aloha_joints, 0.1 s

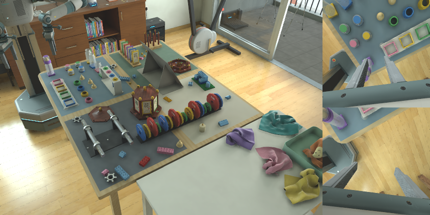R joints 78 37 -77 108 -97 98 16, 579 -169 1017, 0 0 -100, 80 -60 0, 112. L joints 93 33 -97 105 90 -84 -40, 587 135 1018, 0 0 -100, 93 -38 0, 48. Torso joints 785. Base. Camera 2611 -209 2024, -64 42 -64, 55 84 0
[1.616, 0.571, -1.693, 1.833, 1.577, -1.464, -0.697, 0.38, 1.368, 0.644, -1.350, 1.880, -1.697, 1.710, 0.282, 0.87, 0.785, 0.000, 0.000, 0.000]

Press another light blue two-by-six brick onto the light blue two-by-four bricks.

[1.616, 0.568, -1.693, 1.830, 1.577, -1.465, -0.697, 0.38, 1.368, 0.645, -1.350, 1.878, -1.697, 1.709, 0.280, 0.87, 0.785, 0.008, -0.025, 0.042]
